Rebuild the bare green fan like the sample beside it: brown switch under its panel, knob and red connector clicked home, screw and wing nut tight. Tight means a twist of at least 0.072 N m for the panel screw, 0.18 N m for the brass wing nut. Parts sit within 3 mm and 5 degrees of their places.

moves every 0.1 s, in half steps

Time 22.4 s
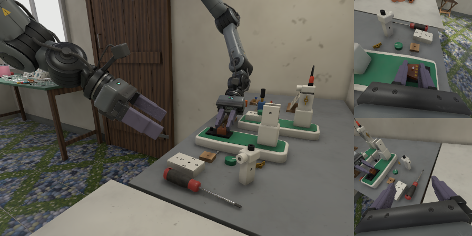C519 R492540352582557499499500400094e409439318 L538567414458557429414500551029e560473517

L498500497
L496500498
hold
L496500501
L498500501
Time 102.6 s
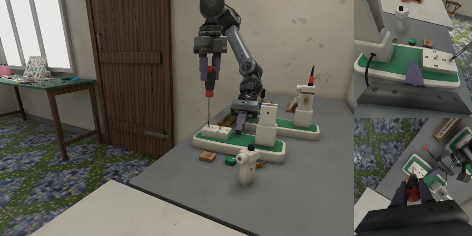C519 R527527419500600500593500537032e522408364 L552571414461556427412501547000e560475513

R498508501500504500500
R498508501500516500500
R497506500500534500500
R502504499500562503500
R502504499500586503500
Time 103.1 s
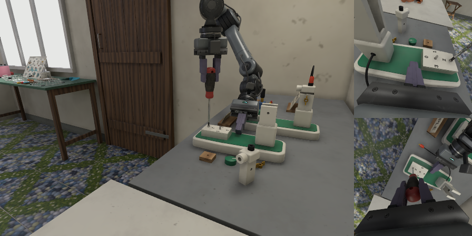C519 R527528420500600500599500511032e522412362 L552571414461556426412501547000e560475513

R496504498500598500500
R498504497500602500500
R500502500498602501500
R498502501498602501500 L500506503
R496502498500600500500
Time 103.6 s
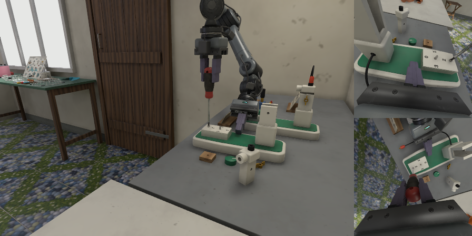C519 R527528420500600500567500426032e519421357 L552571414461556427412501547000e560475513

R499502498500600500500e490530487
R499502496501602502500 L500508503
R498502501498600501500
R500502500498600501500
R500502500498600501500e495518497 L498506504
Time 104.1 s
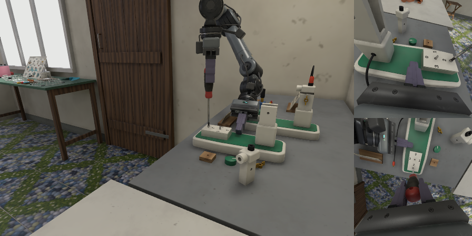C519 R527528420500600500479500402032e517429354 L552571414461556427412501547000e560475513

R498502497500600500500e500498500 L498506504
R498502497500600500500 L497508502
R500502500498600501500e501500502
R498502501498600501500e504494502 L498508504
R500502500498600501500e502498499
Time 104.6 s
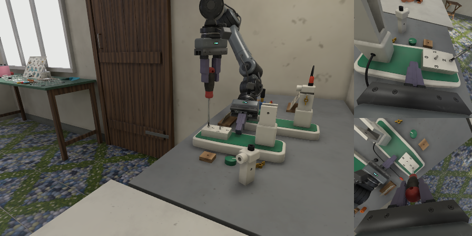C519 R527528419500600500408500461032e516430353 L552571414461556427412501547000e560475513

R496502498500600500500e502494503
R496502498500600500500
R498502501498600501500e501502502
R500502497500600503500e502496503
R499502496501600502500e500500503
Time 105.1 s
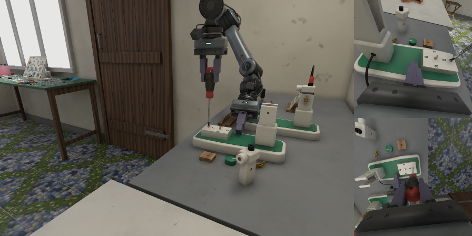C519 R527528419500600500415500552032e516429353 L552571414461556427412501547000e560475513

R496502498500600500500e501496502
R497500500498594501500
R497494500498558501500
R500488500498518501500
R500490500498488501500
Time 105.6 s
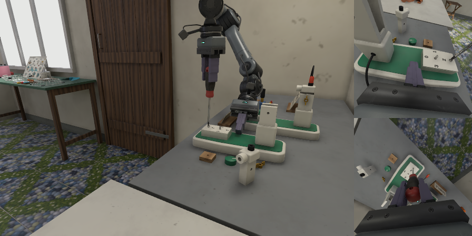C519 R527527419500600500462500593032e516430353 L552571414461556426412501547000e560475513

R500496503500466500500e507484505
R498498501500434500500
R498498501500408500500
R500500503500396500500e512468511
R498500501500394500500e507480509
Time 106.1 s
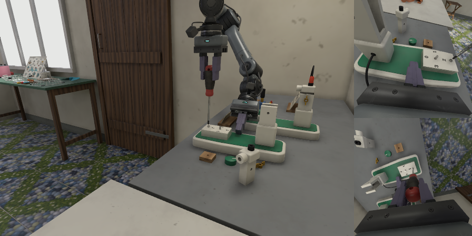C519 R527526419500600500419500558032e518424355 L552571414461556426412501547000e560475513

R502500499500394500500
R500500500500396500500
R500500500500396500500 L498510504
R501500502501394502500e510466515
R500500500500394500500 L498508504
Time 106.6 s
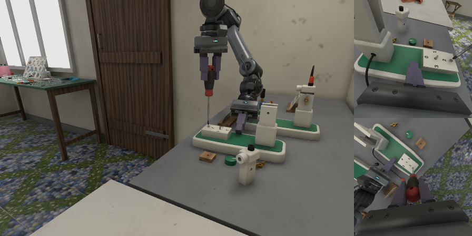C519 R527527419500600500411500454032e520417358 L552571414461556426412501547000e560475513

R498498501500394500500
R497498502500394500500e508466517
R500500500500394500500
R500500500500394500500
R498500501500394500500e502488506
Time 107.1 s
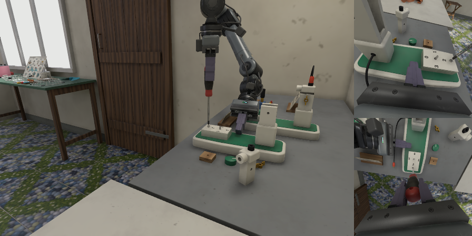C519 R527527420500600500492500400032e522409363 L552571414461556426412501547000e559474512

R497500500500394500500e500494500
R499500498501394502500e498500494
R500498500500394500500e500496500
R498500501500394500500e500500500
R498500501500394500500e500500500 L498506504
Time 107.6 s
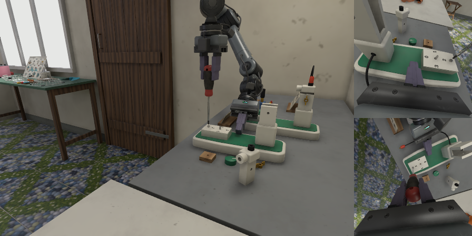C519 R527527419500600500580500440032e522408364 L552571414461556426412501547000e560475513

R498500501500394500500e499504496
R500498500500394500500
R499500498500400500500e502490506
R500502500500424500500e499504496 L498508504
R499504498500452500500e497516490
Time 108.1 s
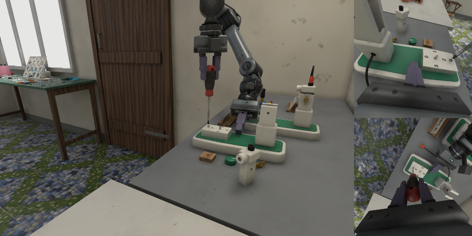C519 R527527419500600500596500527032e523408364 L552571414461556427412501547000e559474513

R498502501500476500500 L498510504
R498500501
hold
L498508504
hold
hold
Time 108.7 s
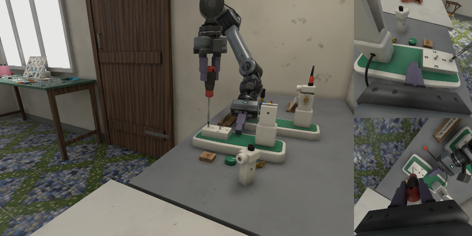C519 R527527419500600500593500537032e522409363 L552571414461556426412501547000e560475513

R500504500
R500508500500502500500 L499508506
R498508501500516500500
R500506500498534501500
R502504499500562503500
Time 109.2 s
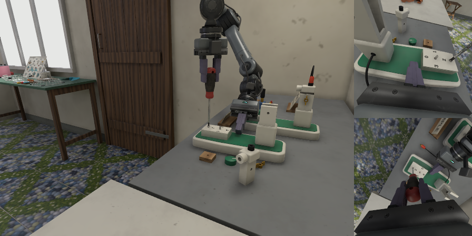C519 R527528420500600500597500525032e522411363 L552571414461556427412501547000e560475513

R497504500500588500500
R498504497500598500500
R496504498500600500500
R500504500498602501500
R498502501498602501500
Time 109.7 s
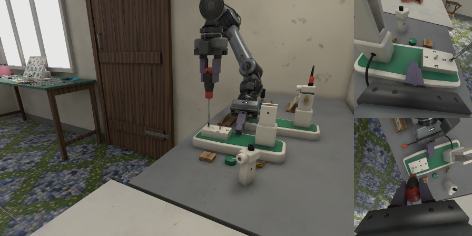C519 R527528420500600500574500433032e520420357 L552571414461556426412501547000e560475513

R496502498500600500500
R498502497500600500500
R502502499500600503500
R502502499500600503500e492524493
R500502500498600501500
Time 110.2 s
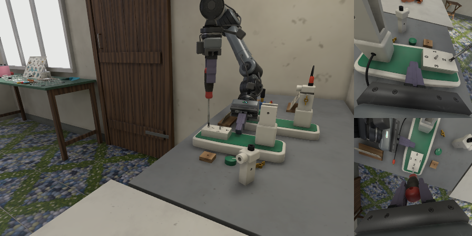C519 R527528419500600500488500401032e517428354 L552571414461556426412501547000e560475513

R498502497500600500500e496510498
R498502497500600500500e499500498
R500502500498600501500e501502502
R497502500498600501500e504496505 L498506504
R499502498498600501500
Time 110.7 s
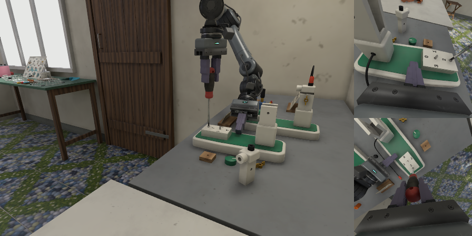C519 R527528419500600501412500452032e516429353 L552571414461556427412501547000e560475513

R500502500498600501500e501500502 L498508501
R499502498498600501500e504494505
R499502498498600501500e500502500
R499502498498600501500e502498503
R499502498498602501500
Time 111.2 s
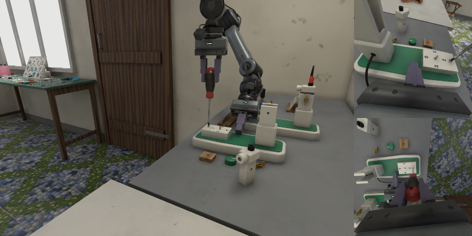C519 R527528419500600501410499544032e516429353 L552571414461556426412501547000e560475513

R497502502497600500500e501502502
R496502501497600500500e504496505
R496500498500592500500
R496494498500558500500
R500488500498518501500
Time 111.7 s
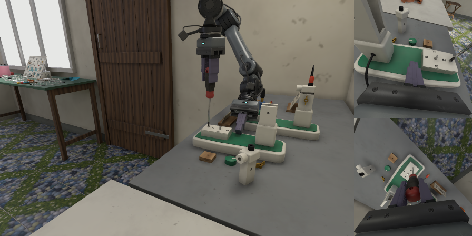C519 R527528419500600500463500593032e515431352 L552571414461556426412501547000e560475513

R502490499500488503500e507482505
R498496501500466500500
R498498501500434500500 L498510504
R500500503500408500500 L498508504
R501500502500398500500 L499508506
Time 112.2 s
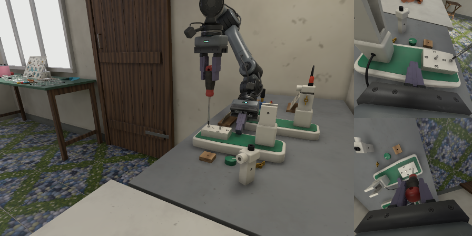C519 R527527419500600500419500558032e517427354 L552571414461556426412501547000e560475513

R498500501500394500500
R502500499501394502500 L498506504
R500500500500394500500
R501498502500394500500
R500498503500394500500
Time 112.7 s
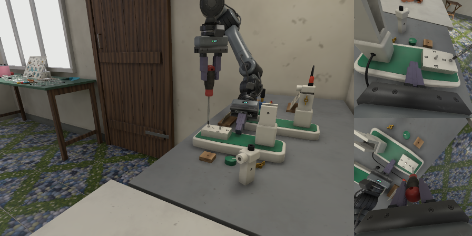C519 R527527419500600500407500462032e520420357 L552571414461556427412501547000e560475513

R500500500500396500500e510466515
R498500501500394500500
R498500501500394500500 L498508504
R502500499501394502500
R500500500501394502500e506466518
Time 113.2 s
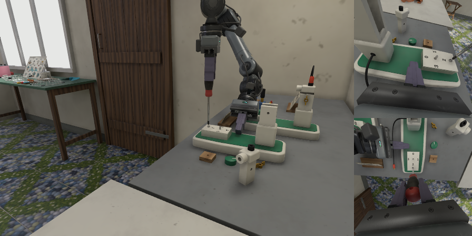C519 R527527419499600500482500402032e522412362 L552571414461556427412501547000e560475513

R496498498502394499500e503478510
R497498500502394499500e501488504
R500500500500394500500e500502500
R501500502500394500500e500504500
R498500501500394500500e499504496
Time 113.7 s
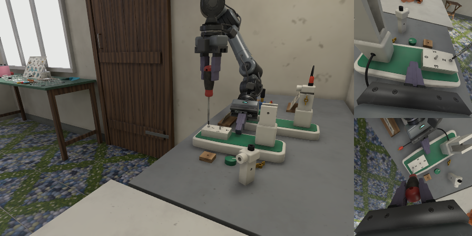C519 R527527419500600500574500433032e522409363 L552571414461556427412501547000e560475513

R497500500500394500500
R498500501500394500500e500504500
R498500501500394500500
R497500500500400500500e501496504
R500500500500424500500
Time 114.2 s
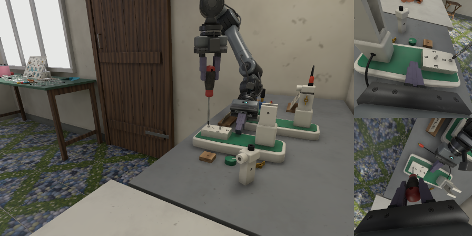C519 R527527419500600500598500522032e523408364 L552571414461556426412501547000e560475513

R500502500500452500500e499504496
R500502500500476500500
hold
hold
hold
R500504500
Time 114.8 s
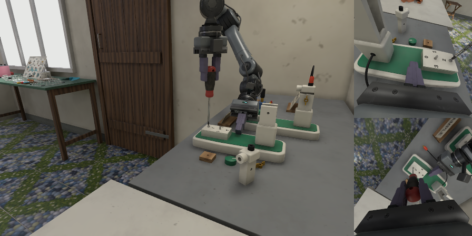C519 R527527419500600500593500537032e523409364 L552571414461556426412501547000e560475513

R500508500500502500500
R498508501500514500500
R497506500500534500500
R498504501498562501500
R502504499500588503500
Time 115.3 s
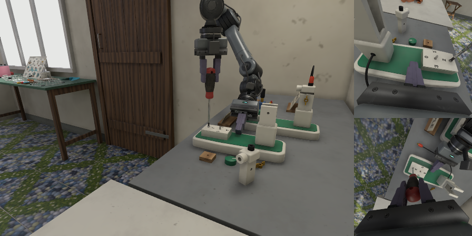C519 R527528420500600500600500502032e522412363 L552571414461556427412501547000e560475513

R499504496501598502500
R498504497500600500500
R500502500498602501500
R498502501498602501500
R496502498500600500500
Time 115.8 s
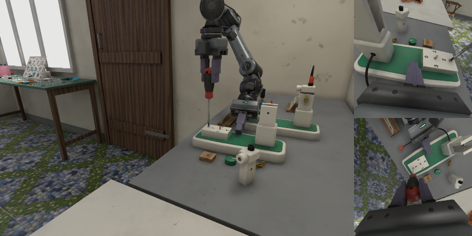C519 R527528420500600500560500420032e519421357 L552571414461556427412501547000e560475513

R498502497500600500500
R502502499500602503500e491526489
R498502501498602501500
R499502498498600501500
R498502497500600500500e491520492
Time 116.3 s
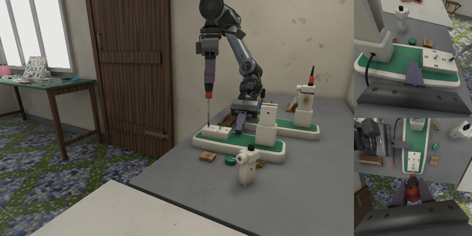C519 R527528419500600500469500405032e517429354 L552571414461556427412501547000e560475513

R496502498500600500500e499500498
R498502501498600501500
R500502497500600503500e501502504
R496502498500600500500e501498502
R496502498500600500500e499502498
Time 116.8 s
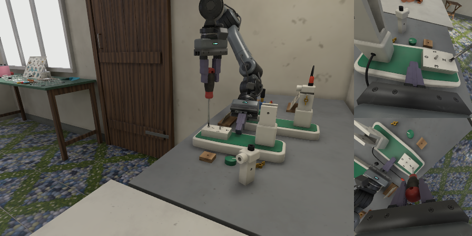C519 R527528419501600500405501470032e516430353 L552571414461556426412501547000e560475513

R498502501498600501500e504496505
R502502499500600503500
R498502501498600501500e501502502 L498510504
R496502498500600500500e502496503
R496502498500600500500e500500500
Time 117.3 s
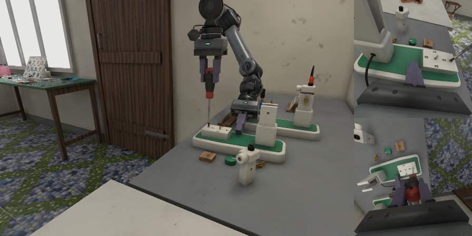C519 R527528419500600500420500560032e516430353 L552571414461555426412501547000e560475513

R498502501498602501500e503496500 L499508506
R498500501498594501500
R498494501498558501500e500502500
R499488496501518502500
R500490497501486502500
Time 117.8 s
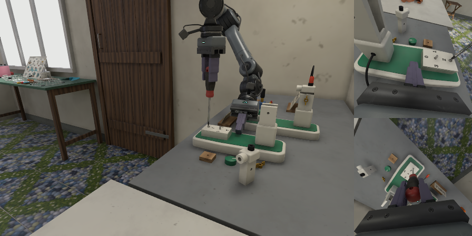C519 R527527419500600500461500592032e516430353 L552571414461556426412501547000e560475513

R500496500500466500500
R500498503500436500500
R500500503500408500500e512472511
R500500500500396500500
R498498501500394500500
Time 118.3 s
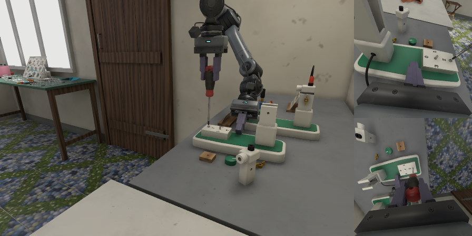C519 R527527419500600500409500541032e518424355 L552571414461556426412501547000e560475513

R500500500500394500500
R501500502500394500500
R500500503500394500500
R498500501500394500500
R498500501500396500500
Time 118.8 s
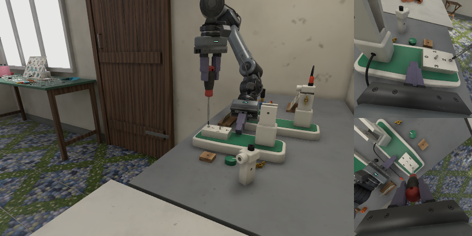C519 R527527419500600500417500444032e520417358 L552571414461556426412501547000e560475513

R500498500500396500500
R502498499501394502500e508466517
R498500501500392500500
R497500500502394499500
R497500502500394500500e502490506
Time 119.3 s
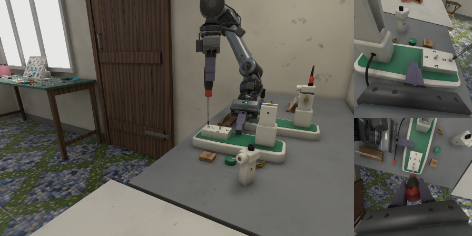C519 R527527419500600500502500400032e522409363 L552571414461556427412501547000e560475513

R499500498500394500500
R498500501500394500500e500502500
R500498500500394500500e500498500
R500500500500394500500e500502500 L497506502
R500500500500396500500e500498500
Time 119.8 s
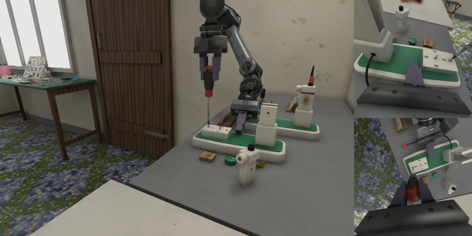C519 R527527419500600500586500449032e522409364 L552571414461556427412501547000e560475513

R500500500501396502500e500500500
R497500500500394500500e500496500
R500500500500398500500e501496504
R498502501500422500500e500504500
R500502500500452500500e497514490
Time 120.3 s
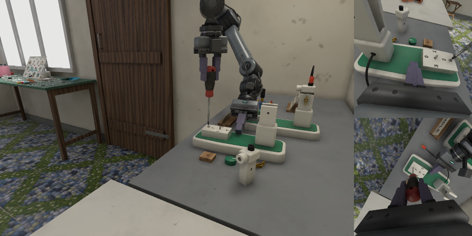C519 R527527419500600500595500531032e523408364 L552571414461556427412501547000e560475513

R499502498500478500500 L498508501
hold
R500498500500498500500
R500500500
hold
hold
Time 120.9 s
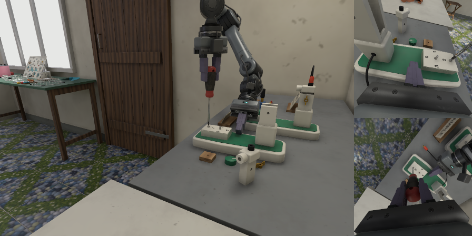C519 R527527419500600500593500537032e522410363 L552571414461556426412501547000e560475513

R498504501
R498508501500504500500
R500508500500516500500
R499506498500534500500
R498504501498562501500
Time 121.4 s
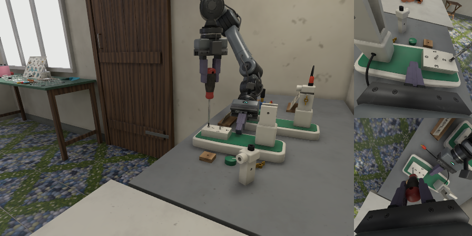C519 R527528419500600500597500525032e522412362 L552571414461556426412501547000e560475513

R498504501498586501500
R496504498500598500500
R497502500500600500500
R502502499500602503500
R502502499500602503500
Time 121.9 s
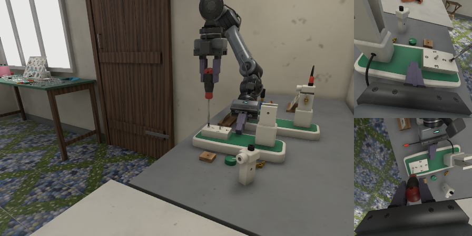C519 R527529420500600500580500440032e520421357 L552571414461556426412501547000e560475513

R496502498500600500500
R498502497500600500500
R498502501498600501500e491528492
R498502501498600501500
R498502501498600501500
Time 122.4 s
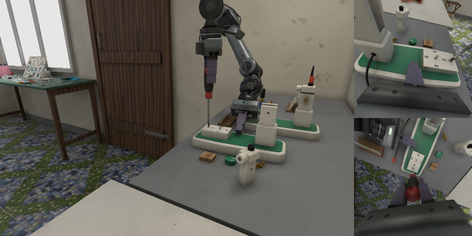C519 R527529420500600500497500400032e517429354 L552571414461556427412501547000e560475513

R499502496501600502500e496508498
R499502496501600502500e500496500
R496502498500600500500e500500500
R497502500498600501500e504496505
R498502501498600501500
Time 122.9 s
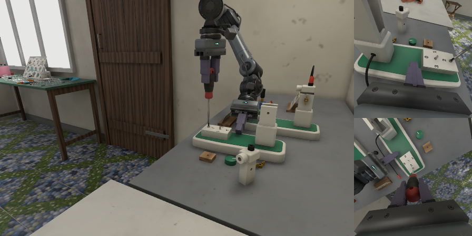C519 R527529419500600500417501444032e516430353 L552571414461556427412501547000e560475513

R498502501498600501500e502500503
R498502501498600501500e503496500
R499502496501600502500e498502497
R496502498500600500500e501496502
R498502501498600501500
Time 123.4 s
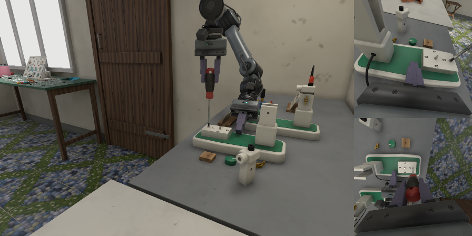C519 R527529419500600501406500535032e516430353 L552571414461556426412501547000e560475513

R498502501498600501500e501502502
R496502498500600500500e501496502
R497500500500594500500
R502494499500558503500
R502488499500518503500
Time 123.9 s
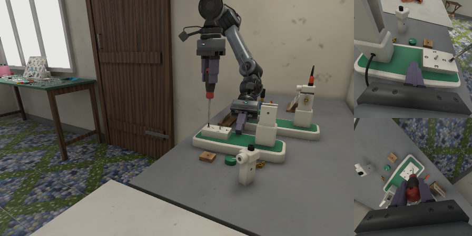C519 R527528419500600500462500592032e515431353 L552571414461556426412501547000e560475513

R499490498500488500500
R498496501500466500500
R498500501500434500500e509478508
R501500502500408500500
R501498502500396500500
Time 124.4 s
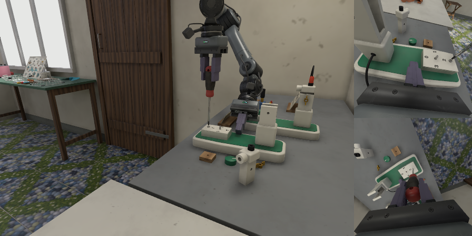C519 R527527419500600500432500573032e517427354 L552571414461556427412501547000e560475513

R500498503500394500500
R497500502500394500500
R500500500500394500500
R500500500500394500500
R499498498502394499500
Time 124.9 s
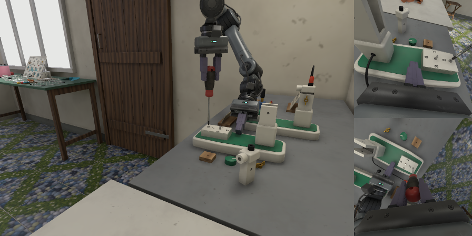C519 R527527419500600500404500471032e520420357 L552571414461556426412501547000e560475513

R498500501500394500500
R500500500500394500500e509468518
R500500503500394500500
R497498500500396500500
R498498501500396500500e509464524
